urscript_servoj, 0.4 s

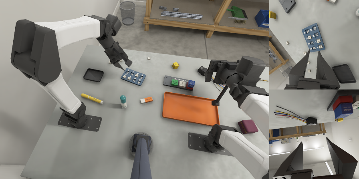R joints -1 -39 154 2 84 -6, 358 -294 110, 89 8 -46, -12 99 -5, 75. L joints 17 2 111 52 77 60, 340 134 97, 17 -28 -94, -63 70 -32, 26. Camera -93 12 629, 50 9 -86, 17 -99 0
servoj([-0.0221, -0.6810, 2.6873, 0.0425, 1.4672, -0.1083]) # right
rq_move(0) # right
servoj([0.3030, 0.0398, 1.9362, 0.9097, 1.3516, 1.0526]) # left
rq_move(167) # left

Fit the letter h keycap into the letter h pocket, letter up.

servoj([0.4860, 0.1803, 1.7692, 0.9386, 1.5122, 0.7277]) # left
